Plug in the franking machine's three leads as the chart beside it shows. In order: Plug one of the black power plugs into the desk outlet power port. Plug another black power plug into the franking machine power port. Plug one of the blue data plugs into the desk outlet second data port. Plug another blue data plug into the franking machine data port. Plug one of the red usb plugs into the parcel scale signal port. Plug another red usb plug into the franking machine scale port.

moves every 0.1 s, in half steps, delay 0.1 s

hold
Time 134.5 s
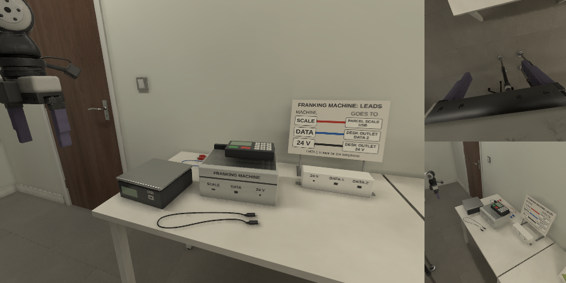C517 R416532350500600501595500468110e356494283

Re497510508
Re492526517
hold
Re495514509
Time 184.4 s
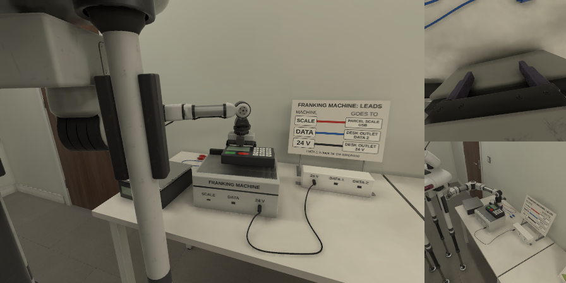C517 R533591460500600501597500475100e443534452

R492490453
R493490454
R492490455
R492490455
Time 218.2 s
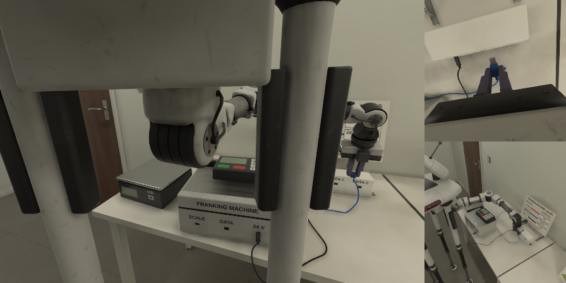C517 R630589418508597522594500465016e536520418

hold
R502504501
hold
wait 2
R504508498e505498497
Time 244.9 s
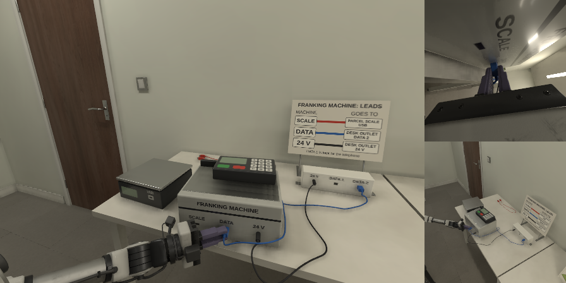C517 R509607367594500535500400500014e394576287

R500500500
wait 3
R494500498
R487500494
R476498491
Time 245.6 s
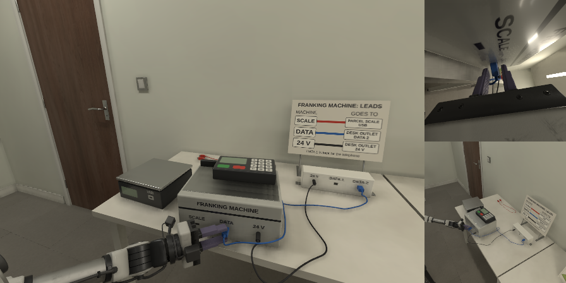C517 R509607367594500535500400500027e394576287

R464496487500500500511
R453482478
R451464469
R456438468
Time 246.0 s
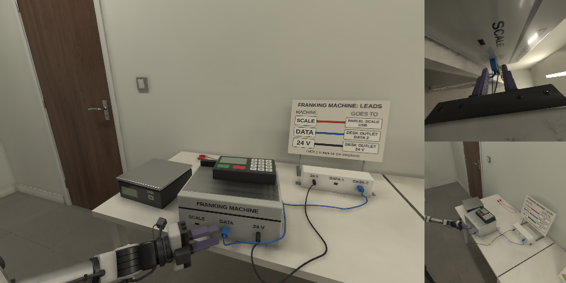C517 R502606364594500535500400500035e390572282

R464416472
R474392482e466426476
R481380498e472422491
R481384524e478426505
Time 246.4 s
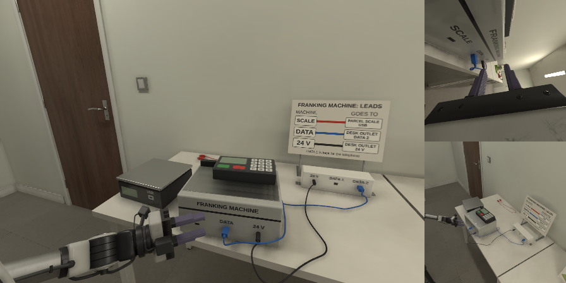C517 R494589359594500535500400500038e382559275

R473400550500500500500e489434524
R462416580500498500500
R453430601500496500500
R452442602e510442559
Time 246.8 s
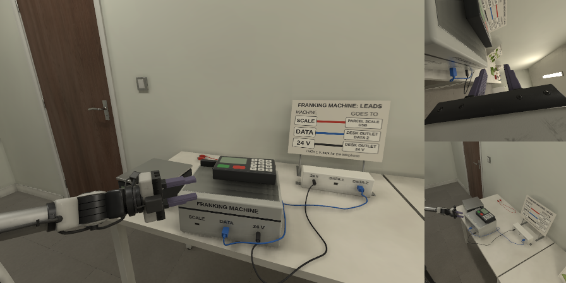C517 R489567368594501535501400500038e379544279

R457454591501496498500e512446553
R471466566e510468536
R482478542e507488521
R491490521
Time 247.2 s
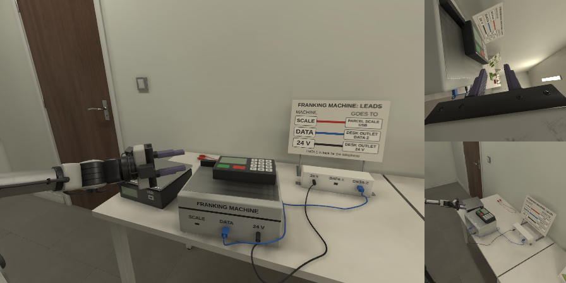C517 R481557386593500537501400500038e381533290

hold
hold
hold
B502501499
B507504497
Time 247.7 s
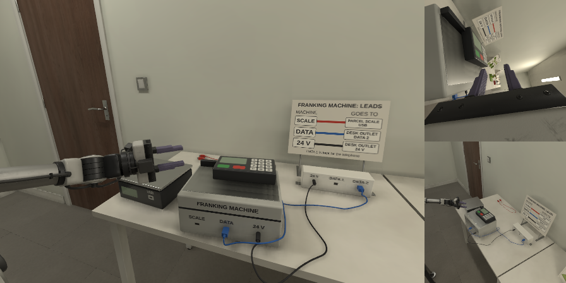C517 R479555389593500537500400500038e382532291

B514508494
B521512491
B528517488
B535521485
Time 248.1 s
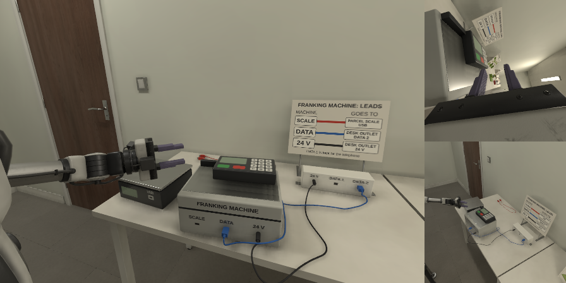C517 R480555393593500536500400499038e380533297

B541524482
B547527479
B552530477
B556532476
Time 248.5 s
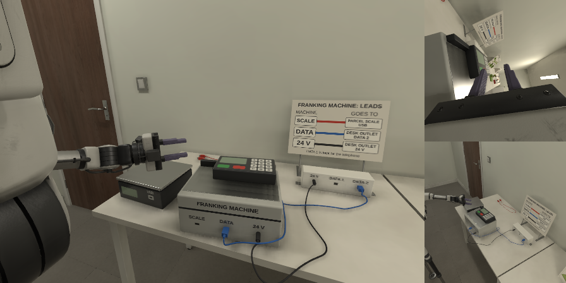C517 R480555409595500531500400499038e376533318

B559534475
B562536473
B564537472
B564537472
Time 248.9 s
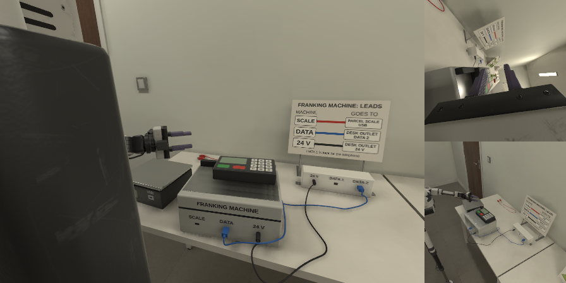C517 R482555432597500524500400499038e372532349

B564536472
B563536472
B562535473
B559534474
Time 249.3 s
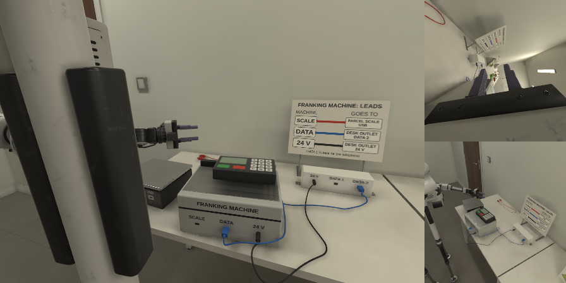C517 R487555457599500516500400499038e370532383

B555532476
B551530478
B546527480
B541523482
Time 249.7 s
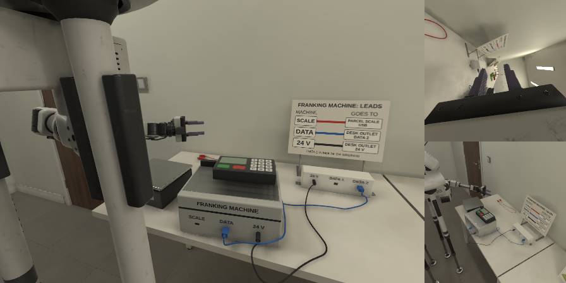C517 R492555479600500509500400499038e371532413

B534520485
B527516488
B520512491
B513508494
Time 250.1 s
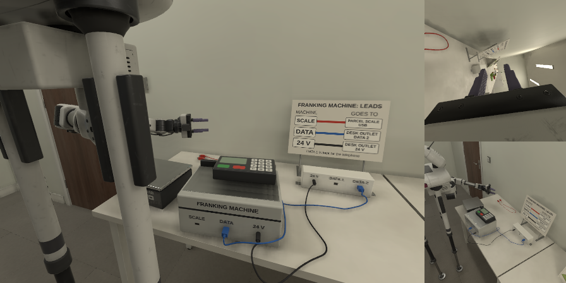C517 R497556492600500505500400500038e372532432

hold
hold
hold
hold
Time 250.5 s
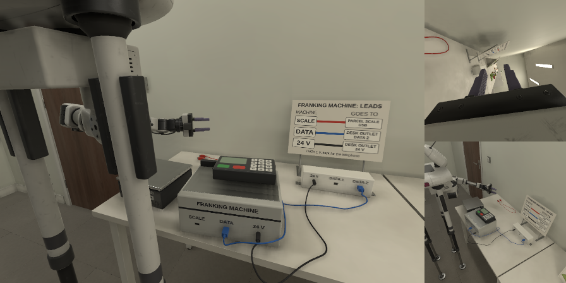C517 R498555495600500504500400499038e373533437

hold
hold
hold
R501502506500492503500
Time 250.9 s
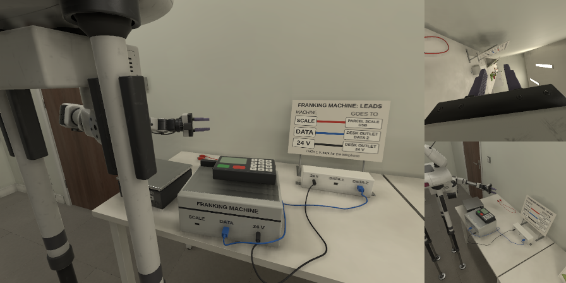C517 R498555495600500504500400499038e373533436

R499506514499482507500
R497512526499466512500
R497516536496452518500
R495522545494438523500
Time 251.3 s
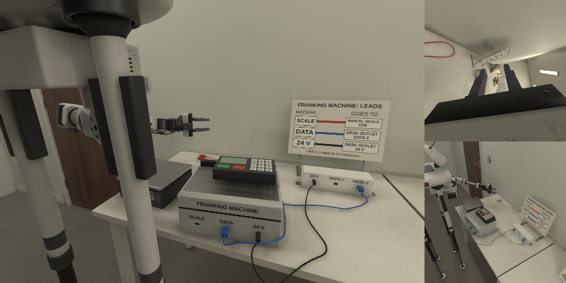C517 R497557498599505516505400500038e371533434

R490526551492430529500
R486530553488428534500e514542511
R485530552485430539500e537540537
R483534548479432542500e555530559
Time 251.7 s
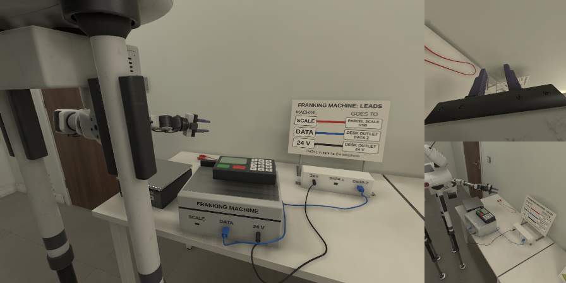C517 R495562508578524558521403512038e370538433

R480536545474434543500e579494580
R478536544468436546500e595450593
R478534541464440548500e611428592
R479530537462444549500e622430584
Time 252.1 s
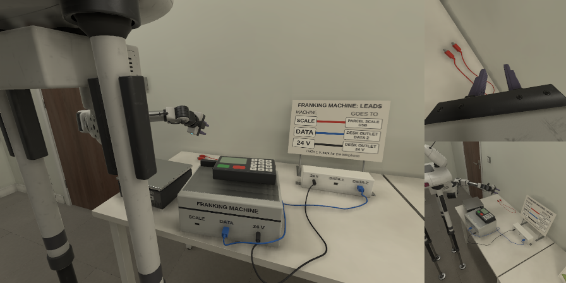C517 R491569517534554577537417542038e384537447

R480530532456450549500
R481528528453454550500e635454558
R482526526449460549500e639452546
R484526523447466548500e636470534
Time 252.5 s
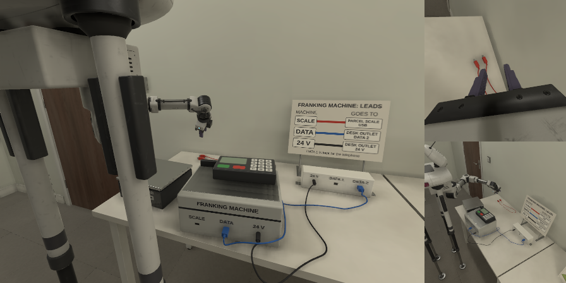C517 R486575524485579560538449577038e409526462

R485528519451470543500
R490544513460478535500
R493562509470486525500
R496576505482492514500
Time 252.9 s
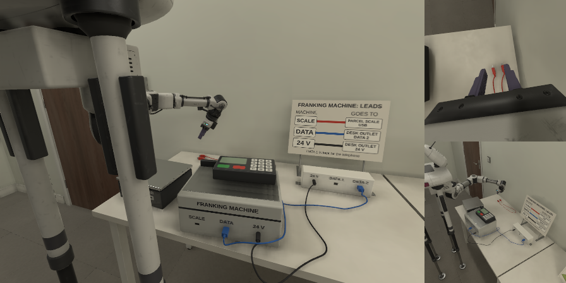C517 R484581528451584524529490595038e435524467

R498580503492496507500e530540498
R499564502
R500542500
R500520500
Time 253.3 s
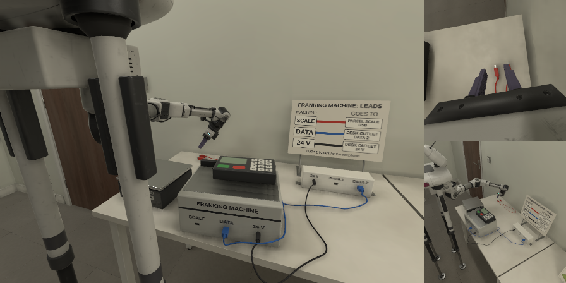C517 R483596528444582514525500597038e444533468

hold
R502502501
hold
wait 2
R500516497500500500494
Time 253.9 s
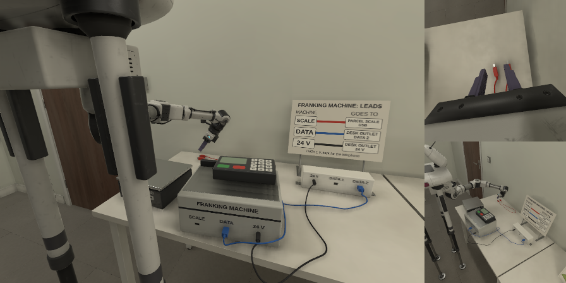C517 R483599529445582515525500597038e444534467

R499536494
R498554493500498500500
R499560494
R501552496e514524498
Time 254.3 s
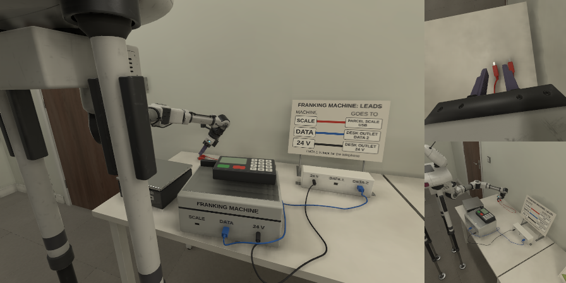C517 R483607528444582514524500597032e444538467

R500538497
R498520499
R499514502
hold
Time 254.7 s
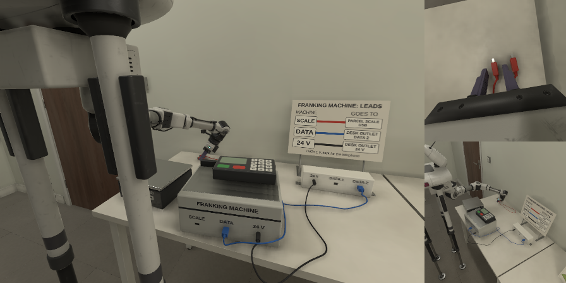C517 R483614527444582514524500597032e446542467

R500502500
hold
R500502500500498500468
hold
R500502500500500500500
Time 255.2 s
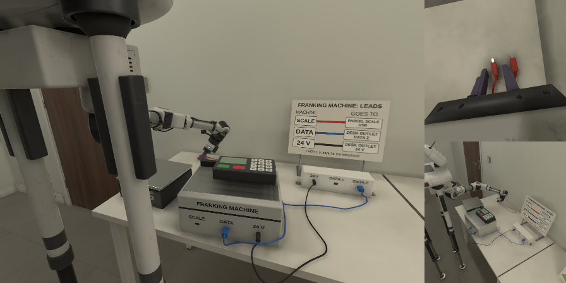C517 R483614527444582514524500597031e446542466

hold
hold
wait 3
R499496502
R499486502
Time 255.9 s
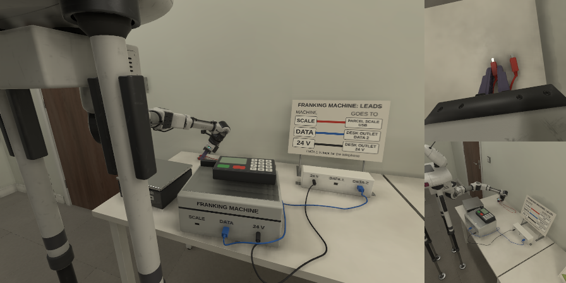C517 R483614527444582514524500597011e446542466

R500462500
R501442496500504500500
R503430490498514499500e468454505
R503432480496526499500e458452505
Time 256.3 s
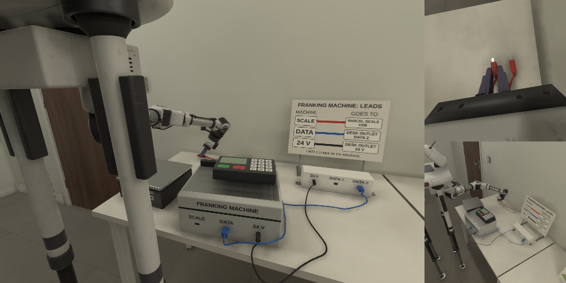C517 R483607527445582515525500597011e444539467

R507444465494544498500e440452501
R512460449492560497500e426458497
R514472440491570495500e422462492
R515484436489574494500e425474489
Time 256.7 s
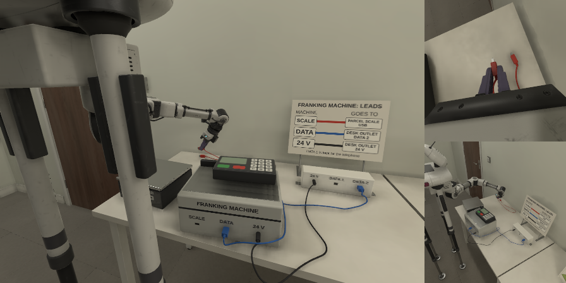C517 R485596520452583528553502585011e432529467

R518486435489574494500e426472485
R519486434489576494500
R519486431489578494500
R519484431491578495500e430478475
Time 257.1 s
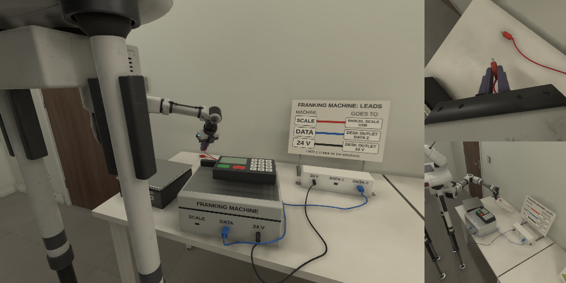C517 R488593507474587542589504546011e416523464

R520484426492576494500e434482474
R519484424492570494500e440486473
R517484424491558495500e452492477
R515484430492544497500e468490482
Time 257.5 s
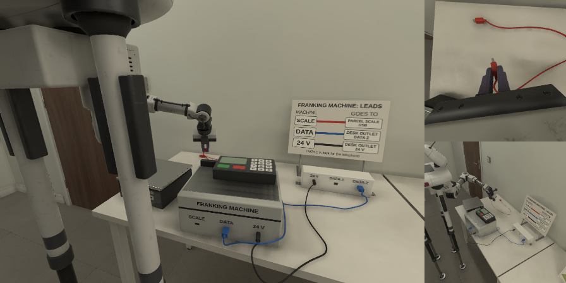C517 R492589492501590544600502493011e403520459

R511486445497526498500
R507494462498512499500
R505498481
R502500494
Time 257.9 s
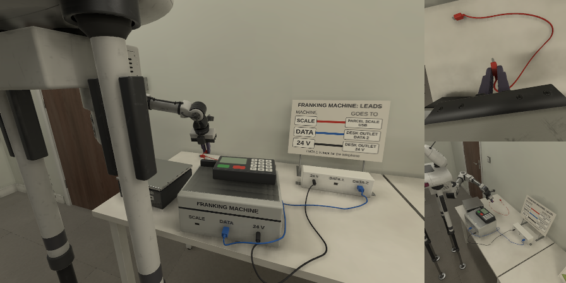C517 R494587480512591540596500472011e398518456

hold
hold
B498500500
B491499501
B482498502
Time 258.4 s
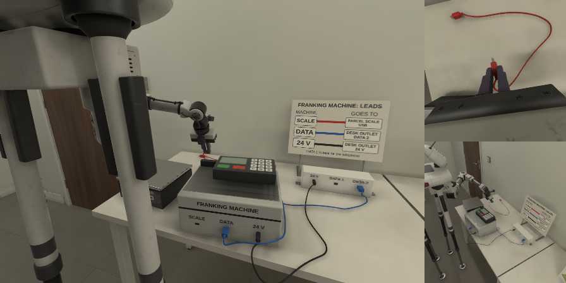C517 R494587479512591539596500471011e398518456

B472497504
B463497504
B454496505
B447495506
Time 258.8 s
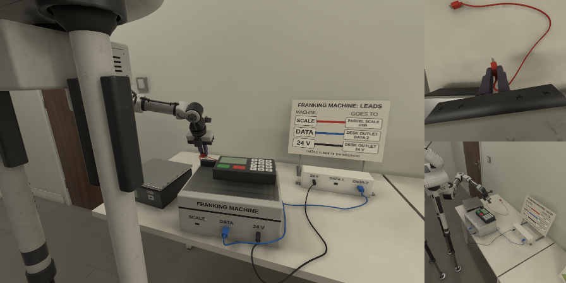C517 R490587470511591539596500472011e394518446

B441494507
B436494508
B432493508
B429493509
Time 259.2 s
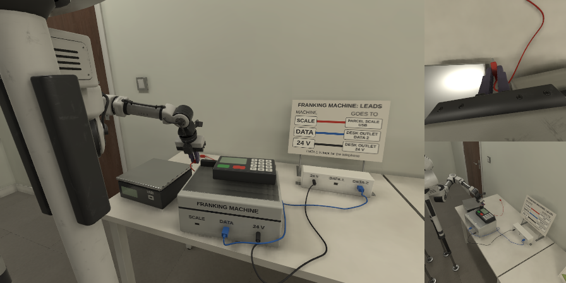C517 R481587448511591539597500474011e386518422

B428493508
B428493508
B430493508
B433494509
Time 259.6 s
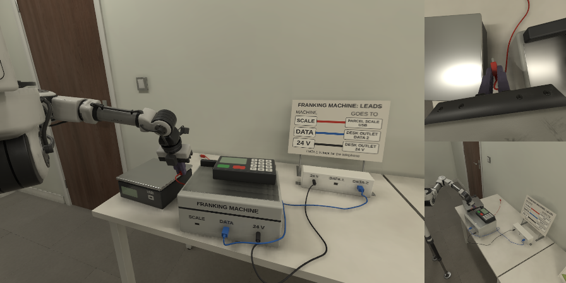C517 R470587420510591540597500477011e375518392

B437494508
B442495507
B448495506
B455496505
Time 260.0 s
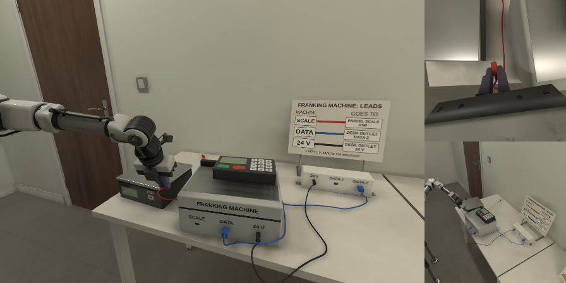C517 R461587396509591540598500479011e367518366

B464496504
B473497503
B483498502
hold
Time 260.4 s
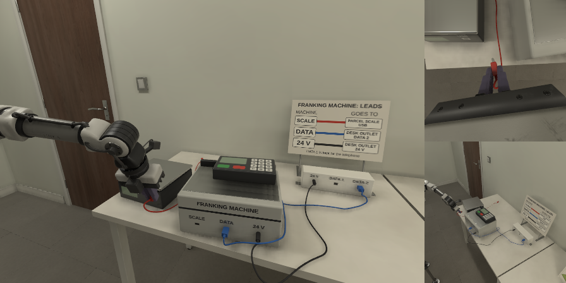C517 R456587381508591540598500480011e362518349

hold
hold
R500500500
hold
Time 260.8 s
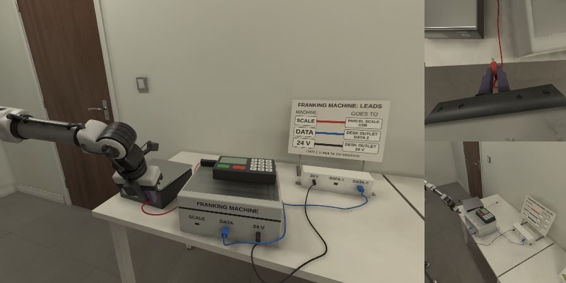C517 R455587379508591540598500480011e362518348

hold
hold
hold
R505500497499498492500
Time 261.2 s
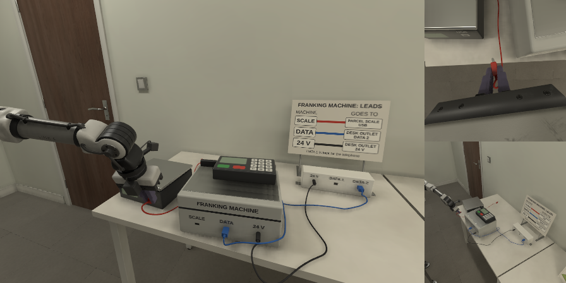C517 R455587379508591540598500480011e362518348

R512502491498496483500
R524506483495492468500
R534506473494490452500
R540506465493488438500e435598446
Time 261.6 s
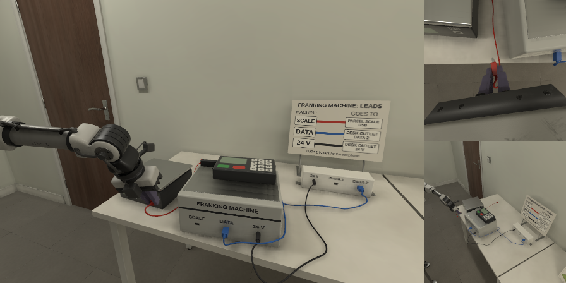C517 R459588377521590539597483484011e358524346

R544506461492488430500e436620429
R551504458490488426500e443644414
R555500459489490423500e460656399
R557496463491494421500e480654390
